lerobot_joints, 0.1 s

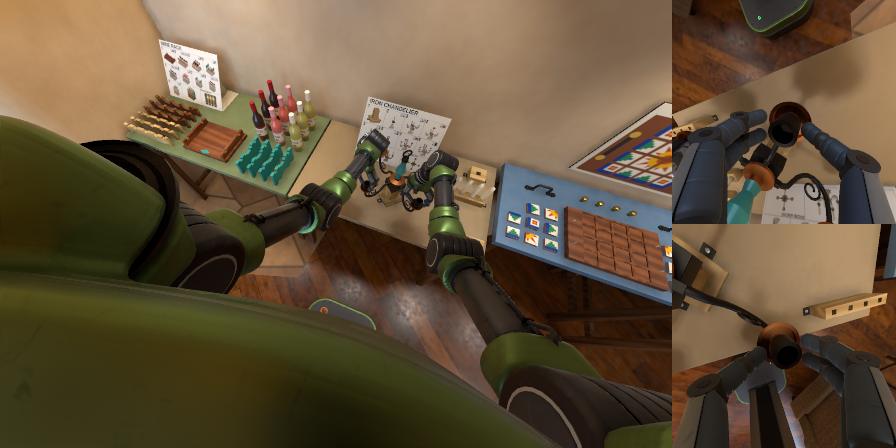R joints -11 38 48 22 -80 102, 671 -111 1010, -2 -30 -95, -8 -95 30, 38, tips 0 -28 146, 12 27 146, -12 27 146. L joints -10 37 48 -22 -80 -103, 671 118 1011, -13 -27 -95, 41 86 -30, 37, tips 0 28 146, 12 -27 147, -12 -27 146. Torso joints 844. Base. Camera 93 23 1827, 39 16 -91, 38 -92 0
{"right_j1.pos": -10.6, "right_j2.pos": 37.6, "right_j3.pos": 47.7, "right_j4.pos": 21.8, "right_j5.pos": -79.6, "right_j6.pos": 102.2, "right_grip.pos": 30, "right_thumb_x.pos": 0.0, "right_thumb_y.pos": -27.9, "right_thumb_z.pos": 145.5, "right_index_x.pos": 11.5, "right_index_y.pos": 26.6, "right_index_z.pos": 146.4, "right_middle_x.pos": -11.5, "right_middle_y.pos": 27.0, "right_middle_z.pos": 146.4, "left_j1.pos": -10.1, "left_j2.pos": 37.5, "left_j3.pos": 48.0, "left_j4.pos": -22.2, "left_j5.pos": -80.0, "left_j6.pos": -102.7, "left_grip.pos": 29, "left_thumb_x.pos": 0.0, "left_thumb_y.pos": 27.6, "left_thumb_z.pos": 145.7, "left_index_x.pos": 11.5, "left_index_y.pos": -26.7, "left_index_z.pos": 146.9, "left_middle_x.pos": -11.5, "left_middle_y.pos": -26.5, "left_middle_z.pos": 146.5, "t1.pos": 844.3, "forward.pos": 0.0, "left.pos": 0.0, "turn_left.pos": 0.0}

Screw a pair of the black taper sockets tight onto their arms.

{"right_j1.pos": -10.5, "right_j2.pos": 37.7, "right_j3.pos": 47.5, "right_j4.pos": 20.9, "right_j5.pos": -94.2, "right_j6.pos": 66.5, "right_grip.pos": 30, "right_thumb_x.pos": 0.0, "right_thumb_y.pos": -28.1, "right_thumb_z.pos": 145.5, "right_index_x.pos": 11.5, "right_index_y.pos": 26.8, "right_index_z.pos": 146.4, "right_middle_x.pos": -11.5, "right_middle_y.pos": 27.1, "right_middle_z.pos": 146.3, "left_j1.pos": -10.0, "left_j2.pos": 37.9, "left_j3.pos": 47.2, "left_j4.pos": -21.0, "left_j5.pos": -94.5, "left_j6.pos": -67.2, "left_grip.pos": 29, "left_thumb_x.pos": 0.0, "left_thumb_y.pos": 27.5, "left_thumb_z.pos": 145.7, "left_index_x.pos": 11.5, "left_index_y.pos": -26.8, "left_index_z.pos": 146.8, "left_middle_x.pos": -11.5, "left_middle_y.pos": -27.1, "left_middle_z.pos": 146.4, "t1.pos": 844.3, "forward.pos": 0.0, "left.pos": 0.0, "turn_left.pos": 0.0}
